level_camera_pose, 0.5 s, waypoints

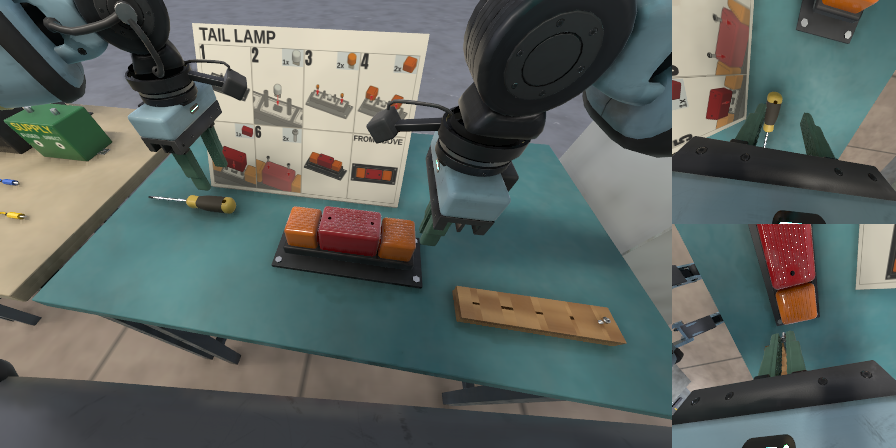R 124 257 188, 0 100 0, 16 0 99, 8. L -209 261 317, 0 100 0, -17 0 -98, 49. Base. Head 4 52. Camera 384, 0 79 62, 100 0 0
R531564297500600500516500599008 L448565329500600500483500402049 B500500500 E500500

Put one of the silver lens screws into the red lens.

R503560307499600500516500599005 L426572337500600500482500402046
